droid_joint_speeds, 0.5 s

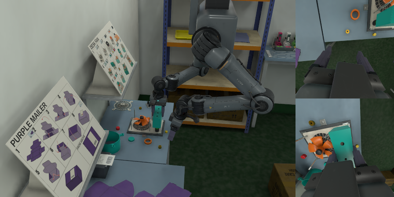R joints -3 10 -54 106 30 -97 115, 275 -15 105, 0 0 -100, -100 -1 0, 47. L joints -57 11 -6 137 -8 -64 8, 167 202 136, 24 -10 -97, -23 -97 4, 82. Torso joints 600. Base. Camera 101 1527 1134, 13 -85 -51, -99 -15 0

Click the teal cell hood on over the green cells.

[-0.01, -0.02, 0.01, -0.04, 0.00, 0.04, -0.02, 0.56, 0.00, 0.00, 0.00, 0.00, 0.00, 0.00, 0.00, 0.13, 0.000, 0.000, 0.000, 0.000]
